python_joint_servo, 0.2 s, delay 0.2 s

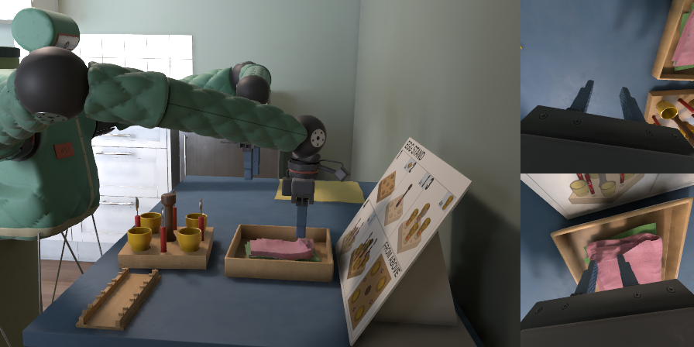R joints 113 39 -119 91 -72 77 38, 861 -236 61, -1 -1 -100, 12 -99 1, 36. L joints 107 26 -97 106 104 -86 74, 701 -37 137, 0 0 -100, -7 -100 0, 48. Torso joints 461. Base. Camera 993 -1276 419, -21 95 -22, 98 22 2
right.servo_j([1.968, 0.676, -2.072, 1.585, -1.263, 1.343, 0.669])
right.gripper.move(0.036)
left.servo_j([1.862, 0.454, -1.686, 1.843, 1.815, -1.508, 1.300])
left.gripper.move(0.048)
torso.move(0.461)
base.move(0.000, 0.000, 0.000)

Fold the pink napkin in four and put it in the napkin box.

right.servo_j([1.959, 0.669, -2.081, 1.571, -1.258, 1.322, 0.660])
left.servo_j([1.861, 0.454, -1.686, 1.844, 1.814, -1.507, 1.300])
torso.move(0.462)
